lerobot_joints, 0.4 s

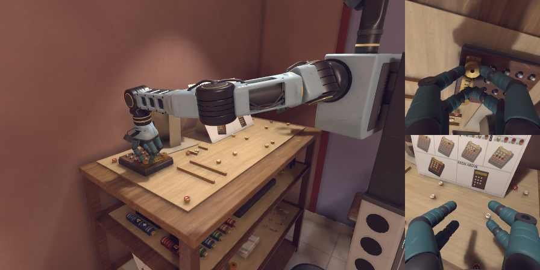R joints 104 84 -117 134 -123 30 -59, 481 -192 149, 65 46 -61, 58 -82 0, 48, tips 19 -32 131, 19 32 131, -19 32 131, -19 -31 131. L joints 61 73 -62 66 -90 84 17, 479 538 66, 7 -12 -99, 90 44 0, 19, tips 19 17 130, 19 -18 131, -19 -5 127, -19 5 127. Torso joints 744. Base. Camera -259 856 418, 76 -57 -33, -60 -80 0
{"right_j1.pos": 104.1, "right_j2.pos": 84.2, "right_j3.pos": -117.2, "right_j4.pos": 134.5, "right_j5.pos": -123.4, "right_j6.pos": 30.3, "right_j7.pos": -58.7, "right_grip.pos": 43, "right_thumb_x.pos": 18.6, "right_thumb_y.pos": -32.4, "right_thumb_z.pos": 130.7, "right_index_x.pos": 18.6, "right_index_y.pos": 32.3, "right_index_z.pos": 131.3, "right_middle_x.pos": -18.6, "right_middle_y.pos": 31.8, "right_middle_z.pos": 131.1, "right_ring_x.pos": -18.6, "right_ring_y.pos": -31.5, "right_ring_z.pos": 130.7, "left_j1.pos": 61.0, "left_j2.pos": 73.4, "left_j3.pos": -61.7, "left_j4.pos": 66.4, "left_j5.pos": -89.8, "left_j6.pos": 84.4, "left_j7.pos": 16.9, "left_grip.pos": 17, "left_thumb_x.pos": 18.8, "left_thumb_y.pos": 17.4, "left_thumb_z.pos": 130.0, "left_index_x.pos": 18.6, "left_index_y.pos": -17.9, "left_index_z.pos": 130.7, "left_middle_x.pos": -18.6, "left_middle_y.pos": -5.4, "left_middle_z.pos": 126.6, "left_ring_x.pos": -18.6, "left_ring_y.pos": 5.2, "left_ring_z.pos": 126.6, "t1.pos": 744.1, "forward.pos": 0.0, "left.pos": 0.0, "turn_left.pos": 0.0}

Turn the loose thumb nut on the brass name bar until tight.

{"right_j1.pos": 103.9, "right_j2.pos": 84.1, "right_j3.pos": -117.3, "right_j4.pos": 134.5, "right_j5.pos": -123.8, "right_j6.pos": 30.2, "right_j7.pos": -58.4, "right_grip.pos": 43, "right_thumb_x.pos": 18.6, "right_thumb_y.pos": -32.5, "right_thumb_z.pos": 130.6, "right_index_x.pos": 18.6, "right_index_y.pos": 32.4, "right_index_z.pos": 131.2, "right_middle_x.pos": -18.6, "right_middle_y.pos": 31.9, "right_middle_z.pos": 131.0, "right_ring_x.pos": -18.6, "right_ring_y.pos": -32.3, "right_ring_z.pos": 130.7, "left_j1.pos": 63.6, "left_j2.pos": 70.1, "left_j3.pos": -63.0, "left_j4.pos": 62.0, "left_j5.pos": -92.7, "left_j6.pos": 92.6, "left_j7.pos": -43.8, "left_grip.pos": 4, "left_thumb_x.pos": 18.8, "left_thumb_y.pos": -0.9, "left_thumb_z.pos": 122.8, "left_index_x.pos": 18.6, "left_index_y.pos": 10.3, "left_index_z.pos": 117.7, "left_middle_x.pos": -18.6, "left_middle_y.pos": 7.4, "left_middle_z.pos": 119.7, "left_ring_x.pos": -18.6, "left_ring_y.pos": -7.8, "left_ring_z.pos": 119.8, "t1.pos": 745.2, "forward.pos": -0.1, "left.pos": -0.1, "turn_left.pos": 0.0}
